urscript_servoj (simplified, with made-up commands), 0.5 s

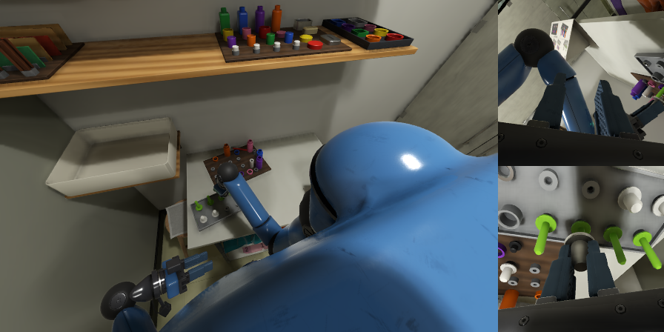R joints -2 0 120 2 -105 -9, 468 -191 932, 25 5 -97, -21 98 -1, 18. L joints 0 -24 132 72 -106 -44, 241 10 1021, -18 -92 -36, 87 3 -50, 36. Torso joints 720. Base. Head -38 52. Camera 89 -46 1638, 48 -38 -79, -62 -78 0
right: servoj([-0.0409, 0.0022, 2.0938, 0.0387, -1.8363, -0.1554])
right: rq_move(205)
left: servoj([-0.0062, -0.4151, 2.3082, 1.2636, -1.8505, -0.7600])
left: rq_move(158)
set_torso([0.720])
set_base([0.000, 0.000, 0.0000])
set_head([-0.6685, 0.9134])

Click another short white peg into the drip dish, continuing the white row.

right: servoj([-0.1140, -0.1286, 2.0255, 0.0144, -1.6395, -0.0688])
right: rq_move(254)
left: servoj([-0.0052, -0.4158, 2.3086, 1.2636, -1.8507, -0.7607])
set_base([0.000, 0.000, -0.0001])
